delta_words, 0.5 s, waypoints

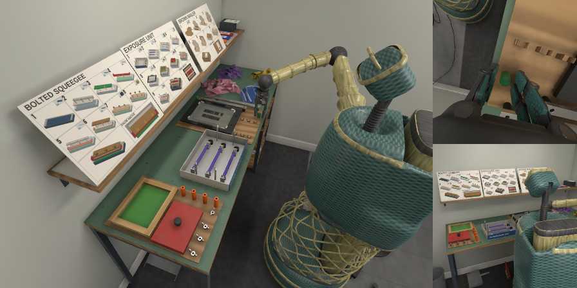R 307 892 1288, 0 100 0, -94 0 34, 36. Camera 937, 1 68 74, 100 -2 0

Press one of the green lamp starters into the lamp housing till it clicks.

R right 0 close 36
